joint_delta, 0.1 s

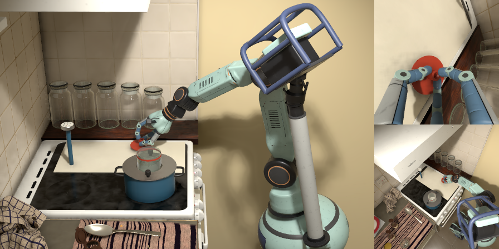R joints 26 -7 120 55 19 -2, 496 -168 940, 69 -10 -72, 23 -91 35, 17, tips 0 -19 146, 10 6 144, -14 10 146. Torso joints 77. Base. Camera 330 1654 1898, -1 -90 -44, -100 0 0

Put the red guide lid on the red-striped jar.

R500500500500500500485t500506497i499499500m506494497 B500500500
